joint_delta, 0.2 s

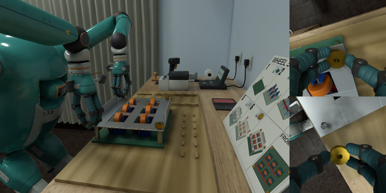R joints 143 81 -104 133 105 -73 99, 393 -183 856, 1 0 -100, 92 -39 1, 21, tips 0 -19 145, 12 19 146, -12 19 147. L joints 150 72 -112 132 -73 65 151, 393 146 849, 2 -2 -100, 34 94 -1, 18, tips 0 18 145, 12 -17 146, -12 -18 146. Torso joints 334. Base. Camera 680 -649 1083, -22 93 -29, 98 22 -4

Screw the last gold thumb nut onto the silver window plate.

R508495515489524482316485t500515494i500488496m500487496 L498499499500498498501486t500481491i500515494m500516494 B500500500
